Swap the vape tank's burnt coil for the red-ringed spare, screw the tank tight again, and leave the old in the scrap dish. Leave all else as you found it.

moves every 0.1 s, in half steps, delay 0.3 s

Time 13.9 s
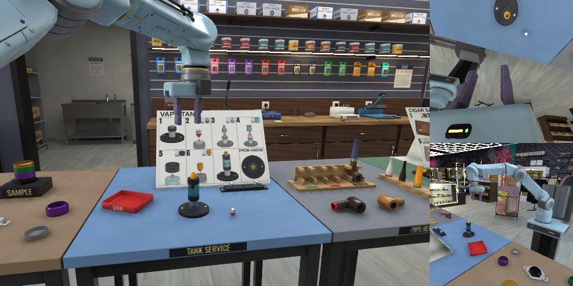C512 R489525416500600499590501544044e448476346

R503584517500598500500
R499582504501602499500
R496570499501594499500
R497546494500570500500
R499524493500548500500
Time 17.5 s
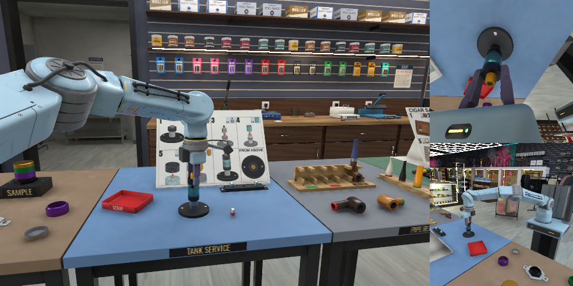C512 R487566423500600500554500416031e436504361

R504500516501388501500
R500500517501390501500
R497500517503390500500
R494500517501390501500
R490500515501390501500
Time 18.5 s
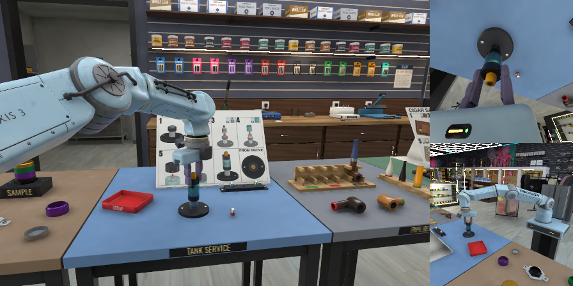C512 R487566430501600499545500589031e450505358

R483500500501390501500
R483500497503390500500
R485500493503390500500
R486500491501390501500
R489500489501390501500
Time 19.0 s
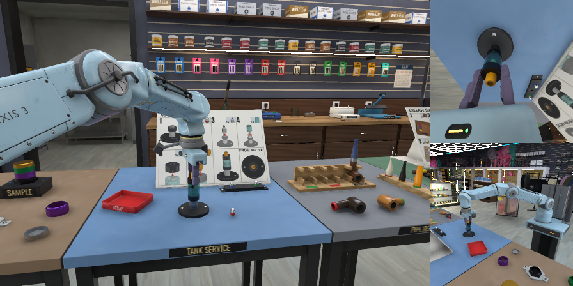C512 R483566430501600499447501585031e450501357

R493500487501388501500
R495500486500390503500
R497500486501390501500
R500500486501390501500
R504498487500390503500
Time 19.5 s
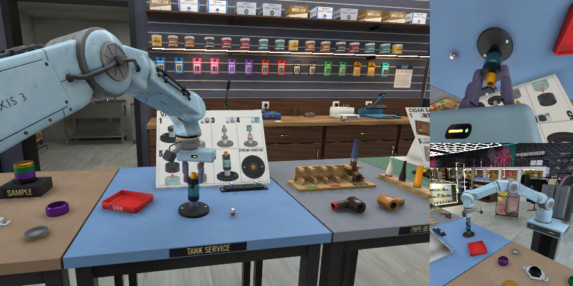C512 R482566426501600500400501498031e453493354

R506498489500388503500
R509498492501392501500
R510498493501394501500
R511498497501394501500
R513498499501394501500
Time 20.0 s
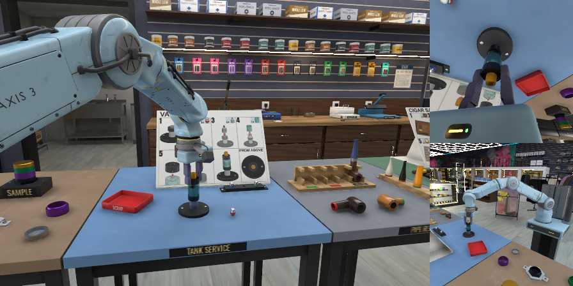C512 R484566423501600500450500413031e459489350

R511498503501396501500
R510498504501400501500
R508498506501414501500
R504498504500454503500
R499498501501486501500
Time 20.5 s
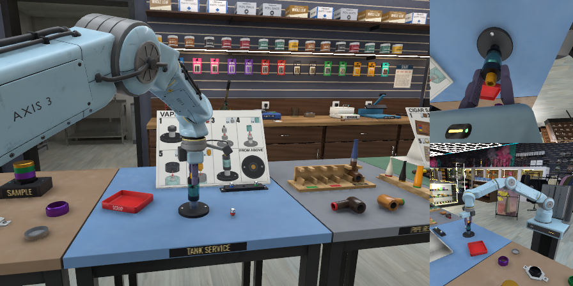C512 R487566423501600500543499410031e466492348

R499498501501498501500
hold
hold
R497498500501502501510
R497498500501502501509
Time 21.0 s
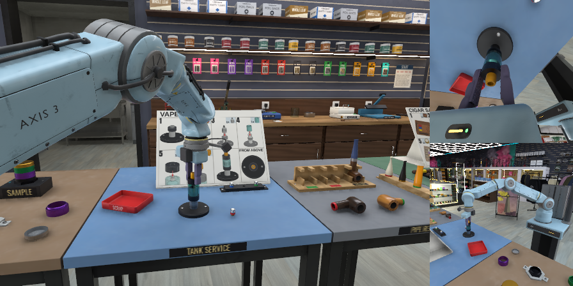C512 R488566423501600499561499421031e467493348

hold
hold
R497500500500516500500
R493500496500554500500
R487500493499588501500
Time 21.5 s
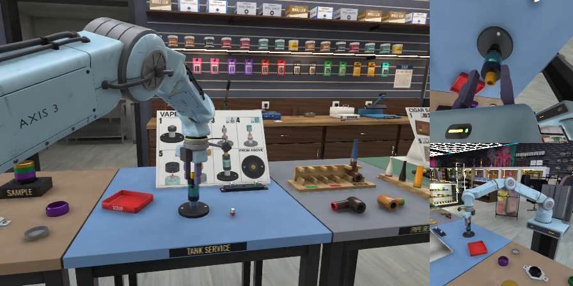C512 R488566423501600500561499421041e467493348

R483500494499604501500
R484500498500604500500
R484500501499606499500
R484500504499604499500
R486502508500606500500
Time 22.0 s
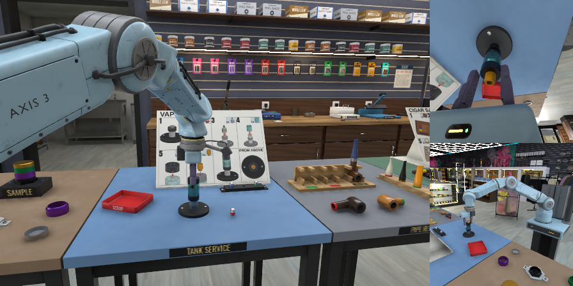C512 R485566422500600500490500400041e463489348

R487500510500608500500
R490500513497610500500
R491502517497608500500
R496502518499610501500
R500500517500610500500
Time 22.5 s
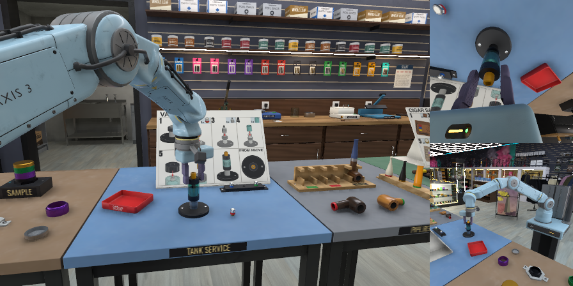C512 R481566424500600500411500454041e455490351

R503500517499610499500
R507500516497610500500
R511502514499610501500
R514500511500608500500
R514500511500610500500
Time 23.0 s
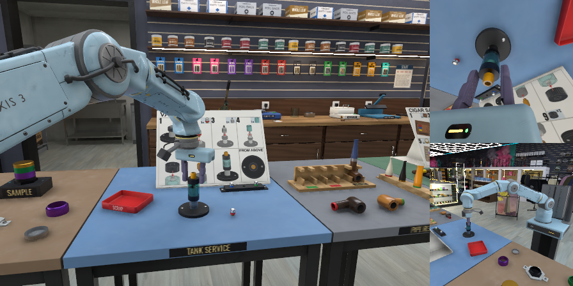C512 R481566429500600500416500554041e450497356

R515502507499610501500
R518502502499608501500
R518500499497610500500
R517498497499610499500
R517502492500610500500
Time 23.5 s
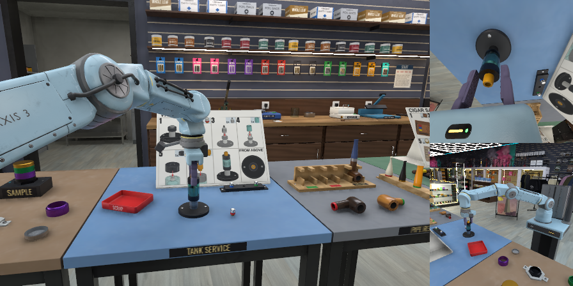C512 R485566431500600500502500600041e451505358

R514500489500608500500
R511500486500610500500e483494505
R507502485499610501500e476494504
R503500483500610500500
R503500483500610500500
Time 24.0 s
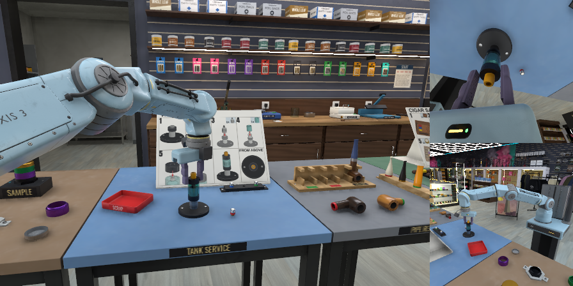C512 R489566429500600500587500549041e449505359

R497500483500610500500
R495500483499612501500
R490498484497614500500
R489500489499610499500
R487502496500586500497
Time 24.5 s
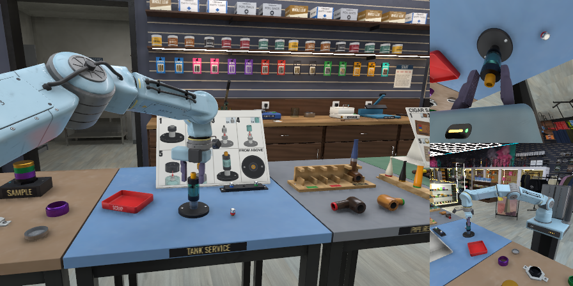C512 R489566424500600500586500449041e441503360

R493500499500540500500
R497500500500510500487
hold
R499500501
R499500501500500500500
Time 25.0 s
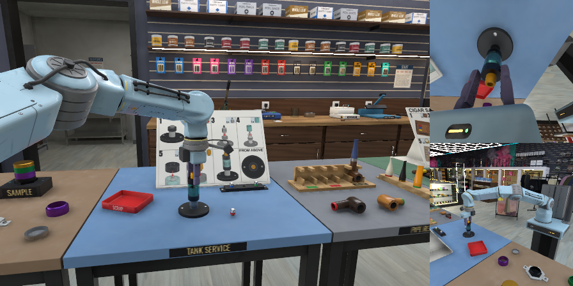C512 R487566423500600500542500409032e435504361

R501500504500476500494
R507500507500430500500
R510500510501398501500
R508500514501386501500
R505500514503388500500
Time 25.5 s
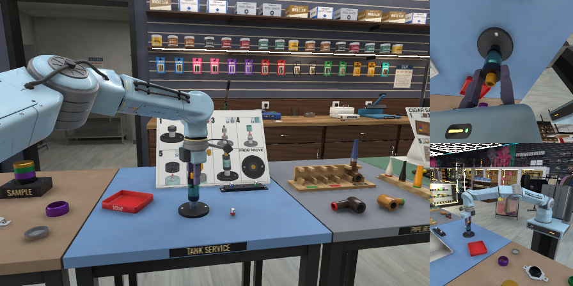C512 R488566423500600500562499421032e438504360

R501500516501388501500
R498500516500390500500
R496500516501392501500
R493500515501392501500
R490500513501390501500
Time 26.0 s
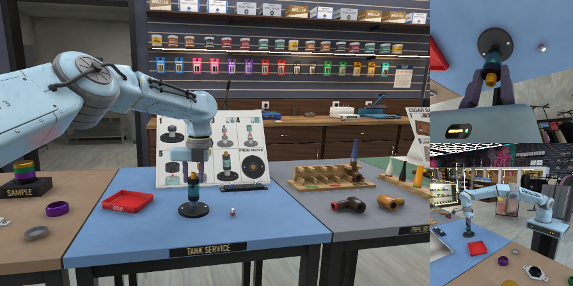C512 R489566427501600500599499515032e446504359

R489500511501390501500
R486500508503392500500
R484500507503390500500
R484500504501390501500
R484500501501390501500
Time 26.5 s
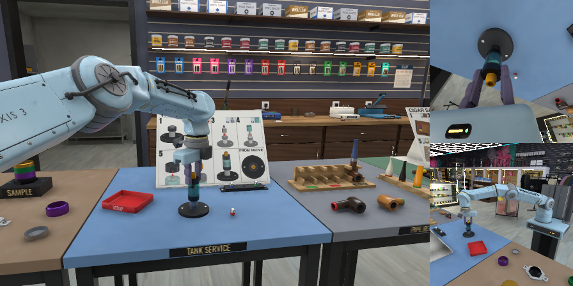C512 R487566430500600500538500593032e450504358

R484498498503390500500
R484500496503390500500
R487500493503390500500
R489500491501390501500
R492500489501390501500
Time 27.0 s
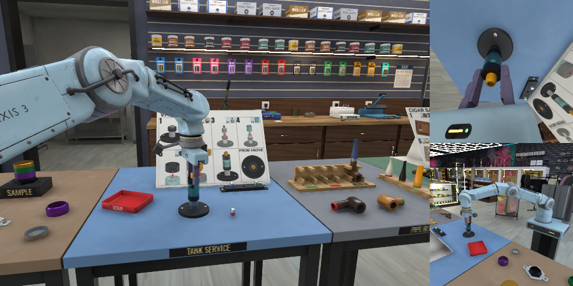C512 R483566429501600500440501580032e451500357

R493498487501390501500
R496498487501390501500
R499498487501390501500
R502498487501390501500
R506498489503388503500
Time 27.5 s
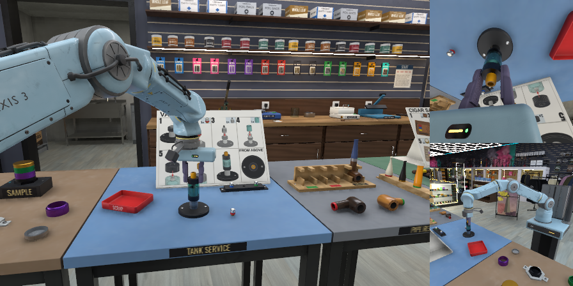C512 R482566426501600499401501489032e454492353

R507498490503390503500
R509498494501392501500
R510498496501396501500
R510498499501394501500
R511498500501396501500
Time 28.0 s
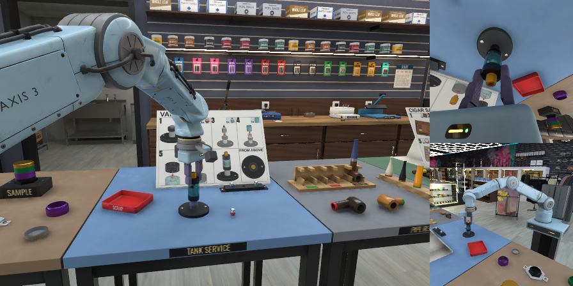C512 R484566423501600499457500410031e461489349

R510498504501396501500
R508498506501400501500
R506498506503430503500
R500498503503470503500
hold
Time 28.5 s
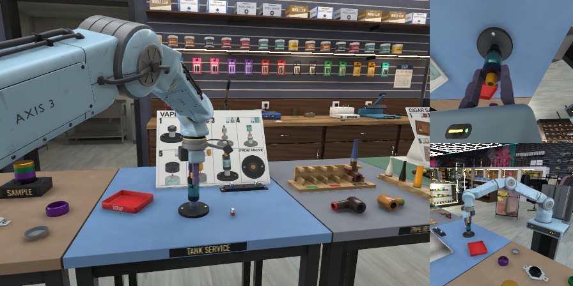C512 R488566423501600499550499414031e467492348

R497498500501500501500
R500500500500500500500
hold
hold
hold
hold
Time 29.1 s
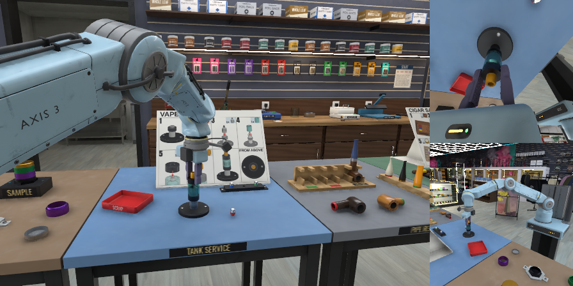C512 R488566423501600499562499421031e467493348

R500500500500500500510
R500500500500500500509
hold
hold
R496500499501522501500
R490500493501562501500e484480498
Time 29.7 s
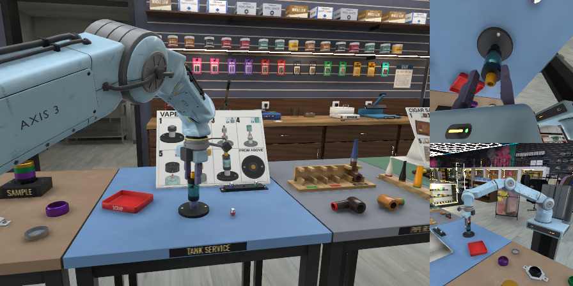C512 R488566423501600499562499421041e467493348

R486498491500590500500e472476503
R483498494499598499500e469482508
R484500498499602501500e470488507
R486500503500606500500e470494512
R484500507499606499500
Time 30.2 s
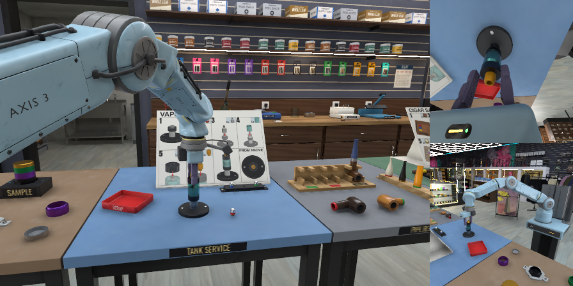C512 R485566422500600500509500400041e463489348

R486500508497604500500
R487500510499606501500
R491500514500608500500
R491500517499610499500
R496502518497610500500
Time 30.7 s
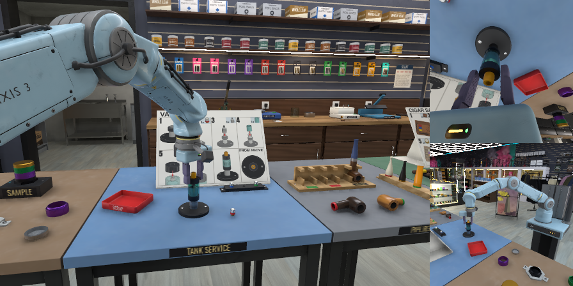C512 R482566424500600500421500439041e455489351

R500502517499610501500
R504502516500608500500
R507500516499608499500
R510500516497608500500
R514500511499610501500
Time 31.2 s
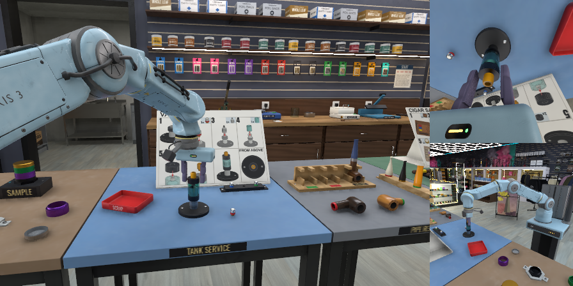C512 R481566428500600500407500537041e449495355

R517500509500610500500
R517500506500608500500
R517502503499610501500
R517502497499610501500
R517500495499610501500
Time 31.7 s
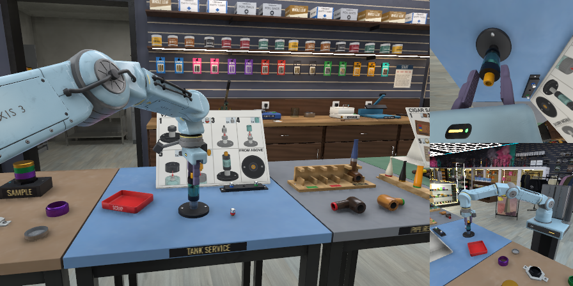C512 R485565431501600500484500599041e449504358

R514500492499610501500
R513500490500610500500
R510500487499610499500
R510500485499608499500
R506500483500610500500
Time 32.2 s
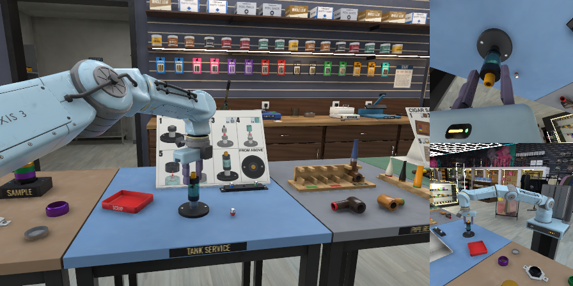C512 R489566429500600500577500564041e449506359

R500500483500610500500
R497500483499612501500
R495502483499612501500
R490500484500612500500e457502508
R486498489499610499497e457510508
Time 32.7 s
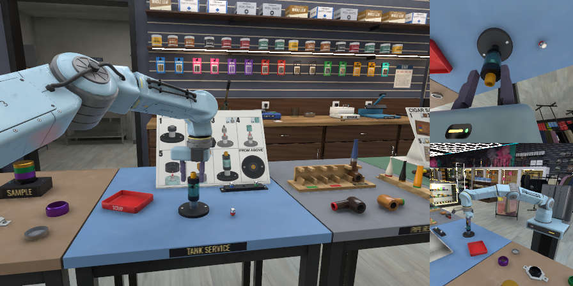C512 R490566425500600500594500467041e443504359

R487500496499582499500
R494500500500536500487
hold
R499500501500500500500
hold
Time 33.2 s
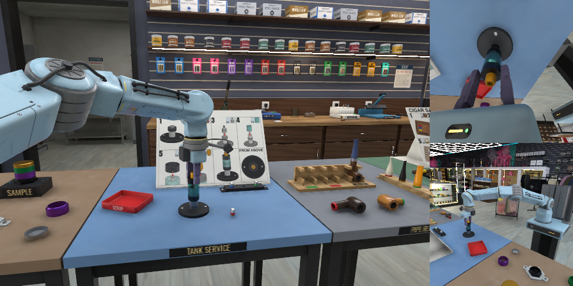C512 R487566423500600500543500410033e435505361

R499500501500498500493
R503500503500470500504
R507500507500424500500
R508500511500392500500
R508500514501384501500
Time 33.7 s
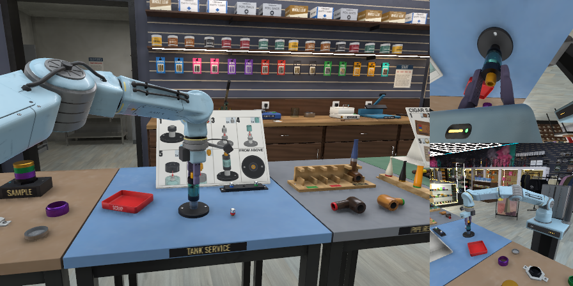C512 R487566423500600500550500413032e436505361

R504500516501388501500
R503500517503386500500
R498500516501390501500
R496500516501392501500
R493500515501390501500
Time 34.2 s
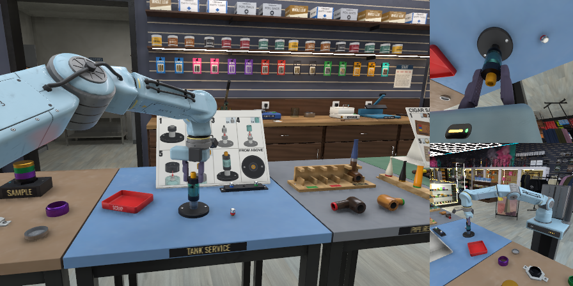C512 R489566426501600500600499499032e444504359

R490500513501390501500
R489500511501392501500
R487500507500392500500
R486500505500390500500
R486500503501390501500
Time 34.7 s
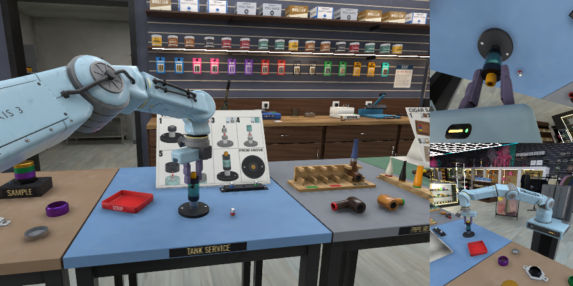C512 R487566430500600500552500585032e449505358

R486500500503390500500
R486500497503390500500
R487500496503390500500
R487500493503390500500
R490500490503390500500
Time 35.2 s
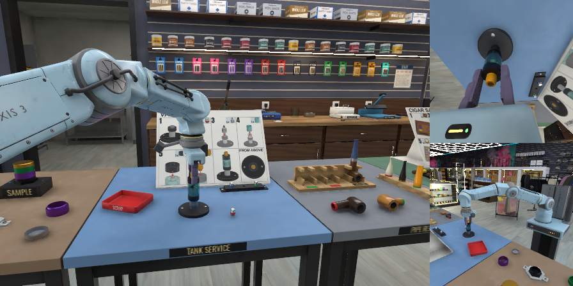C512 R483565430500600499454501589032e450501357

R493500490503390500500
R494500489501388501500e506474486
R497500489501390501500
R500500489501392501500
R503500489501388501500
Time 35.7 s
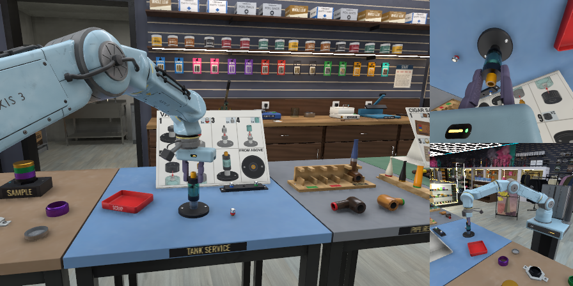C512 R482565426501600499400501506032e451493354

R504500490503390503500
R507500493503390503500
R509500494501394501500
R509500497501394501500
R510498499501396501500
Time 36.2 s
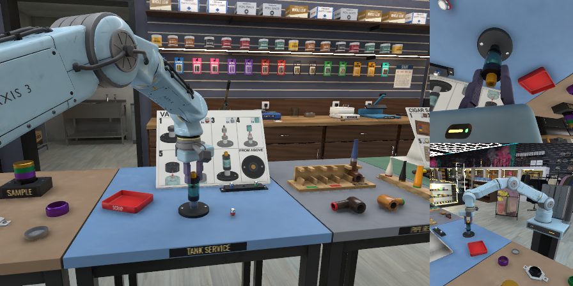C512 R484566423501600500443500418032e458489350

R510498502501396501500
R510498504501396501500
R508498506501402501500
R504496504501438501500
R499494501500478503500
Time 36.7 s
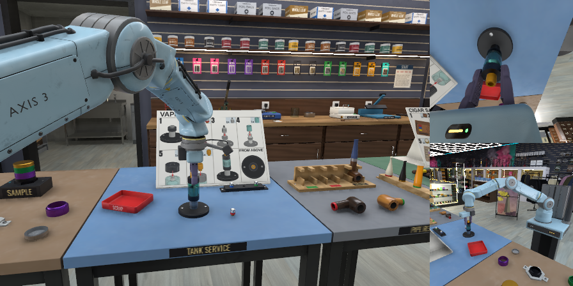C512 R487566423501600500537499407031e465491348

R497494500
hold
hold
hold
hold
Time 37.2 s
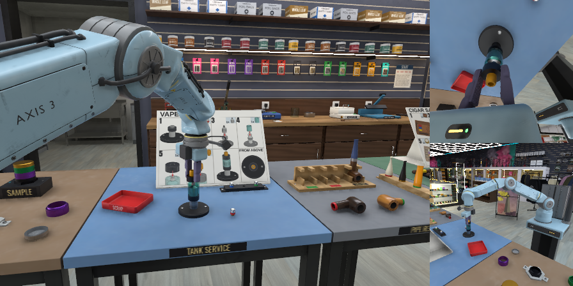C512 R488564423500600500561500421031e466492348

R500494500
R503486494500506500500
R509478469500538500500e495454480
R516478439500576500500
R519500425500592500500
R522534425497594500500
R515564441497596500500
